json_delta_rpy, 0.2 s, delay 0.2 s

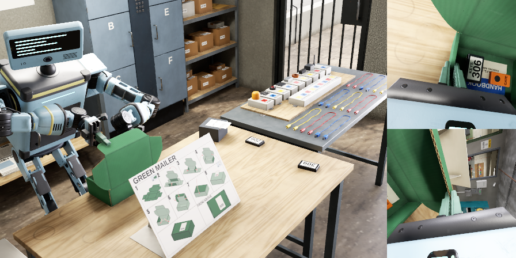R 620 -60 242, 96 0 -27, 27 0 96, 2. L 594 119 68, 57 1 -82, 2 -100 0, 9. Base. Camera 1947 -868 1021, -65 63 -44, 71 70 -5

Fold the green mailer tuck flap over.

{"right": {"position": {"x": -1.7, "y": -0.1, "z": 0.7}, "rotation": {"roll": -0.1, "pitch": 0.3, "yaw": 0.0}, "grip": 0.37}, "left": {"position": {"x": -0.7, "y": 0.2, "z": 3.2}, "grip": 0.36}}
